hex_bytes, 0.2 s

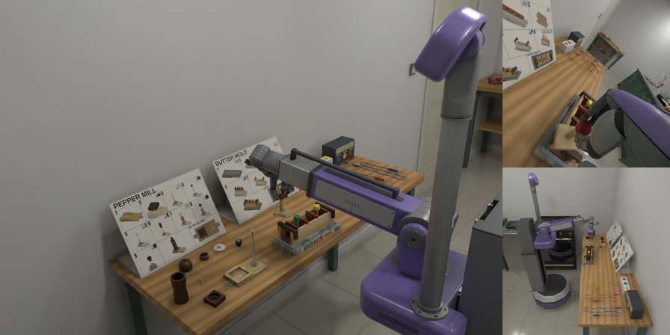R 72 779 1486, -1 100 -1, 74 1 67, 20, tips 15 30 122, 21 66 123, 4 65 123, -8 31 78, -18 32 71. Base. Camera 1865, -2 40 91, 100 5 0

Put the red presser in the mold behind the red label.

755A3D7B47FE804A36F0B800800800800800800800800800800800800800800800800800800
